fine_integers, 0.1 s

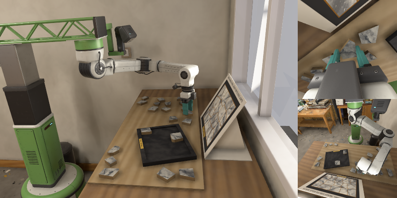R 822 111 53, 0 0 -100, -42 -91 0, 52. Base. Camera 809 -1149 605, -16 92 -35, 99 14 -7
82216,11103,5321,-30656,6749,-39,5176,0,0,0

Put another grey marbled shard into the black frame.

81795,10193,7482,-30432,7965,55,4207,16,-7,1
